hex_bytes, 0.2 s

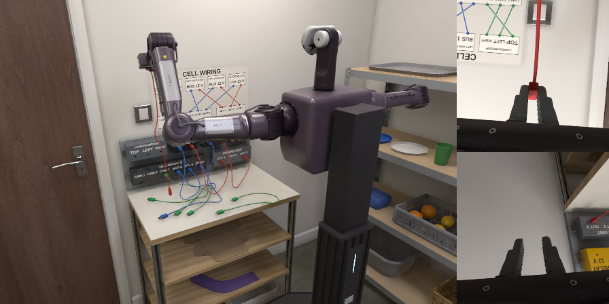R 436 580 1698, -50 65 58, -76 0 -65, 26. L -317 148 1337, -38 34 86, -92 0 -40, 12. Base. Camera 792, -1 36 93, 100 2 0

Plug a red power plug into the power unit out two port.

800800800800800800C4682E66675399A7F58A0FFF800800800
